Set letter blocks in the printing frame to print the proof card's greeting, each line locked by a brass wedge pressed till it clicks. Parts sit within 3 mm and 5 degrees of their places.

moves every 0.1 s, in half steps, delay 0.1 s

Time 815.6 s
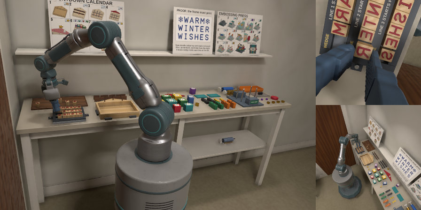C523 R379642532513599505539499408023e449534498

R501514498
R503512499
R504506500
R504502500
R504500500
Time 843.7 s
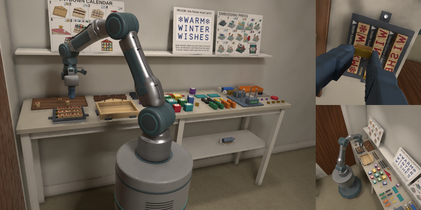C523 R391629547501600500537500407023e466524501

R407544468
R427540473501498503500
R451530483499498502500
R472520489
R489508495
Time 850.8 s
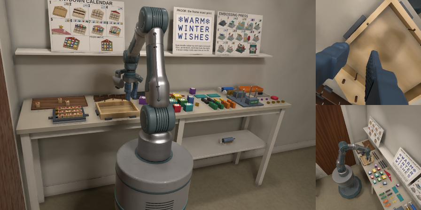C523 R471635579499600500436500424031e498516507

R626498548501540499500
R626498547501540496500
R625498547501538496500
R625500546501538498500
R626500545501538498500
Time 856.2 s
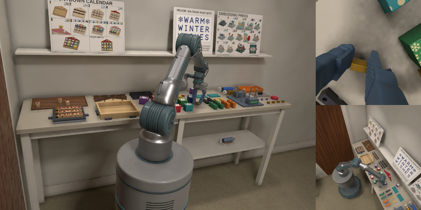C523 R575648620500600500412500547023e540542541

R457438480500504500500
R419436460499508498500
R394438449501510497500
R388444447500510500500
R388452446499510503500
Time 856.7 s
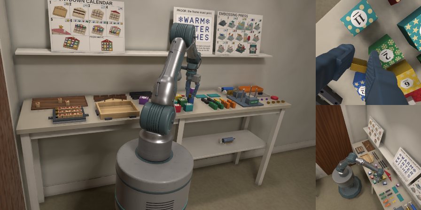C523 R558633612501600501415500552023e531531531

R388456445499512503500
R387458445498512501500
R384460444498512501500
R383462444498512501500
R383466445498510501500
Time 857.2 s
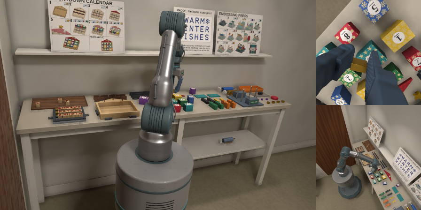C523 R529623598501600501420500561023e517519514

R384470444498510501500
R382472444500512503500
R381476443500512503500
R381478442498512504500
R382484443497512503500
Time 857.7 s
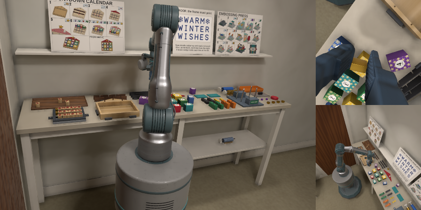C523 R499616584501600502427500568023e508513498

R381488443499512501500
R379492443499510501500
R381494443500510503500
R381500443500512503500
R382504444499512502500
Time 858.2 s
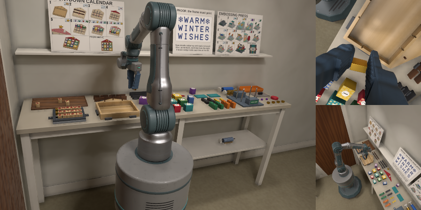C523 R469614570501600502434500575023e503511490

R381510442497512503500
R381512443498512503500
R383516443500512503500
R382518444500510503500
R382524445498510503500
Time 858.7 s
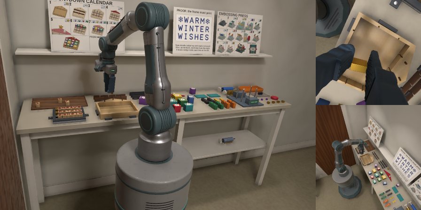C523 R438618555501600502443499582023e496512490

R383526445498512503500
R384530444499512502500
R385532443499512502500
R386536445499512502500
R388538447499510502500
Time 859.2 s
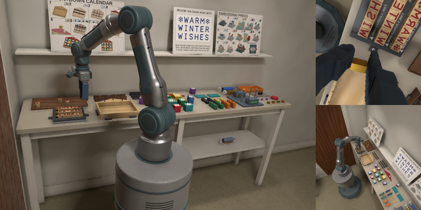C523 R408625541501600501452500588023e480517494

R388540446501510503500
R390542447500510504500
R405540454498510504500
R425536463499508502500
R451528476
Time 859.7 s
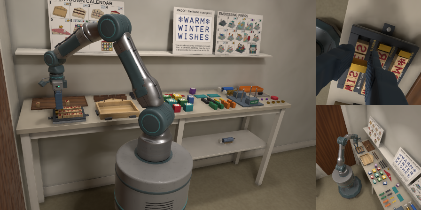C523 R381636528501600501460500592023e460526495

R472520484499502502500
R490508494499502502500
hold
hold
R501498498
hold
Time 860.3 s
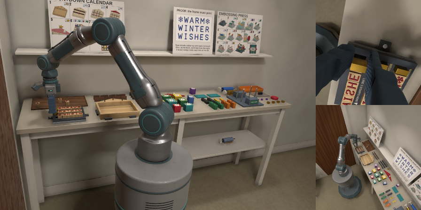C523 R376640526500600500462500592023e454530495

R503498499
R504498500
hold
hold
hold
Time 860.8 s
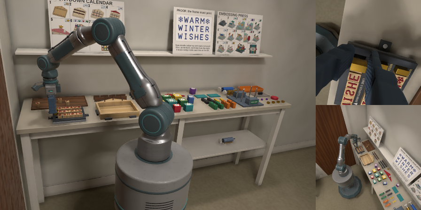C523 R376640526500600500461500592023e454530495

R503508499503500503500
R505518498505500504500
R503520497
R503514499
R504508502
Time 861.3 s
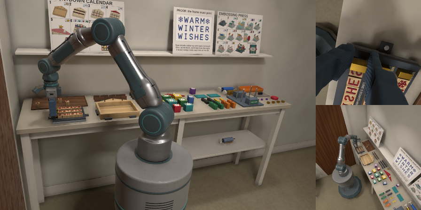C523 R376644526498600502462497592023e454530495

R508502501
R506504500
R504506500
R503508499
R503506499
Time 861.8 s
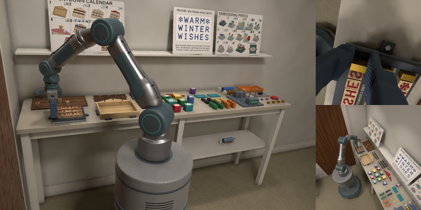C523 R377646526498600502462497592023e453530496

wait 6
R503496497
hold
R503496499
hold
hold
hold
R503498499500500500510
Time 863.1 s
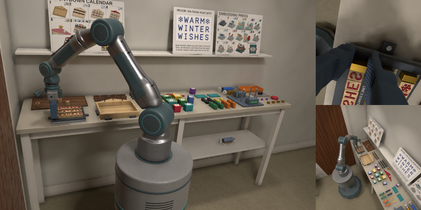C523 R377647526498600502462497592023e453530496

R503498499500500500504
hold
hold
R502494501
R502488501
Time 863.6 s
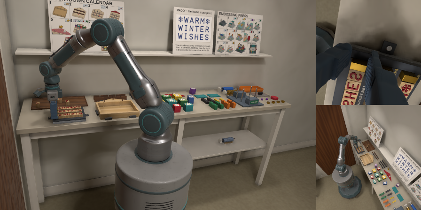C523 R377647526498600502462497592027e453531496

R503478499
R503466499
R506466490
R512476477498500499500
R512492470496500498500
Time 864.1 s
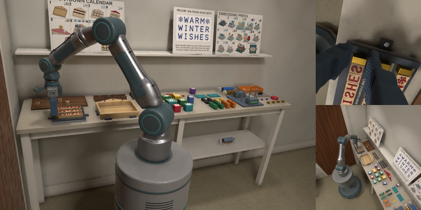C523 R378641526498600502462497592027e455529495

R507508483
R504516495
R503516499
R503514499
R503514499
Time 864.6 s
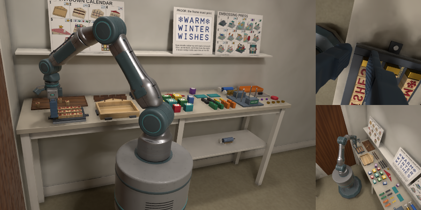C523 R379643522499600501462499592027e455528494

R503516499
R503516499
hold
hold
R503502499
R503486499
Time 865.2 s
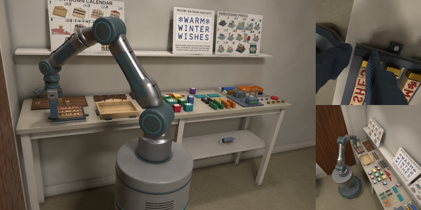C523 R379644522499600501462499592027e454529494

R503468499
R507448499500500500540
R526428506500500500540
R546414514500500500540
R555418518500500500540
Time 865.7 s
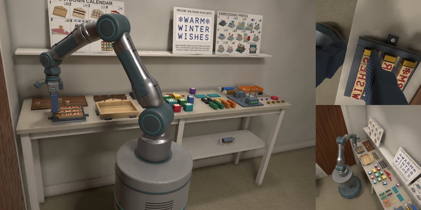C523 R382633523499600501462499592046e459525493

R550434516500500500531
R535460510
R524476505
R510488502
hold
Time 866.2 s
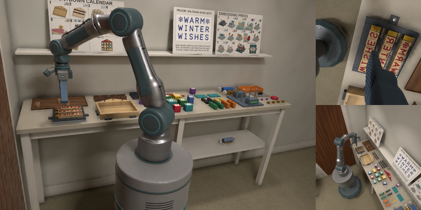C523 R391620527499600501461499592090e471519491

R503498499
hold
hold
hold
hold
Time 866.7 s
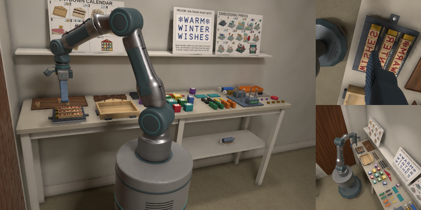C523 R392620527499600501461499592090e472519491

hold
hold
hold
hold
hold
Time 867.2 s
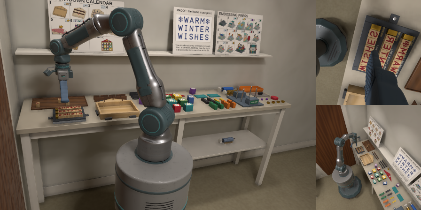C523 R392620527499600501462499592090e472519491

done
